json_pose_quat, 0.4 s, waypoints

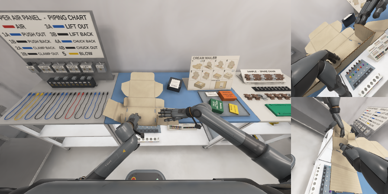R 450 -192 892, 3 10 -99, 36 93 10, 28, tips 58 103 74, 33 142 96, 6 153 101, -22 145 97. L 431 61 872, 10 -5 -99, -98 16 -11, 96, tips 17 13 122, 29 -106 123, 6 -107 125, -18 -107 121. Base. Head 0 49. Camera 123 -1 1515, 66 0 -75, 0 -100 0
{"right": {"position": [0.450, -0.192, 0.892], "rotation": [0.007, 0.182, 0.982, 0.052], "gripper": 0.028, "thumb": [0.058, 0.103, 0.074], "index": [0.033, 0.142, 0.096], "middle": [0.006, 0.153, 0.101], "ring": [-0.022, 0.145, 0.097]}, "left": {"position": [0.431, 0.061, 0.872], "rotation": [0.025, -0.644, 0.763, -0.051], "gripper": 0.096, "thumb": [0.017, 0.013, 0.122], "index": [0.029, -0.106, 0.123], "middle": [0.006, -0.107, 0.125], "ring": [-0.018, -0.107, 0.121]}, "base": [0.000, 0.000, 0.000], "head": [-0.001, 0.849]}

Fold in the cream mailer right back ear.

{"right": {"position": [0.501, -0.238, 0.872], "rotation": [0.056, 0.247, 0.967, 0.040], "gripper": 0.029, "index": [0.033, 0.143, 0.096], "ring": [-0.022, 0.144, 0.097]}, "left": {"position": [0.431, 0.062, 0.858], "rotation": [0.004, -0.645, 0.764, -0.032], "thumb": [0.017, 0.012, 0.122], "index": [0.029, -0.107, 0.123], "middle": [0.006, -0.109, 0.126]}, "head": [-0.003, 0.849]}
